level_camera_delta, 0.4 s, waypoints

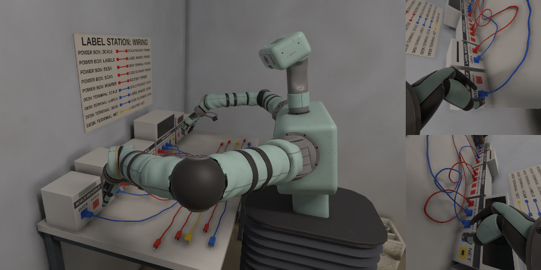R -69 454 1300, -29 90 31, -74 0 -67, 13, tips 13 21 104, 13 57 106, 5 36 62. L -274 455 669, -40 91 -12, 29 0 -96, 12, tips 13 -22 104, 13 -56 105, 5 -37 60. Base. Camera 574, 1 34 94, 100 -4 0

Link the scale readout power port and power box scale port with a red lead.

R543502552501551500499t500501500i500499500m500500500 L540503483499452500501t501501500i500500500m500500502 B500500500
